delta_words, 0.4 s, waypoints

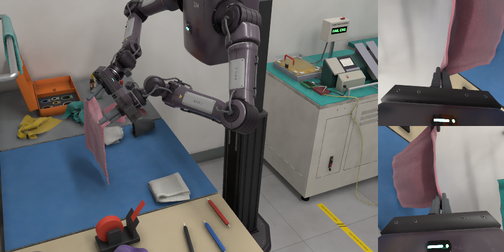R -365 687 1385, -56 42 -71, -43 -88 -19, 4. L -287 687 1208, -80 47 -37, 43 88 19, 3. Base. Camera 1744, 0 50 86, 100 1 0

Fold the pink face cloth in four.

R down 2 near 4 tipaway 0 close 4 L tipaway 0 close 3 B501500500
